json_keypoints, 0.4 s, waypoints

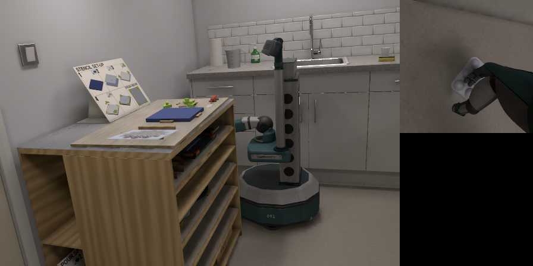R 569 79 40, -41 44 -80, 54 -58 -60, 60, tips 15 9 124, 21 84 125, 4 84 125. Base. Camera -269 2195 1227, 32 -91 -28, -95 -30 -9
{"arm": {"points": [618.9, 25.9, 135.4, 547.8, 102.0, 63.7, 591.2, 55.4, 15.6], "thumb": [15.3, 9.5, 124.5], "index": [21.1, 84.0, 125.4], "middle": [4.4, 84.5, 125.2]}, "base": [0.0, 0.0, 0.000]}

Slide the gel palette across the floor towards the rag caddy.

{"arm": {"points": [588.4, 58.3, 135.3, 516.5, 133.8, 63.7, 560.0, 87.5, 15.5], "thumb": [15.4, 9.9, 124.4], "index": [21.1, 84.7, 125.4], "middle": [4.3, 84.7, 125.3]}, "base": [0.1, 0.0, 0.000]}
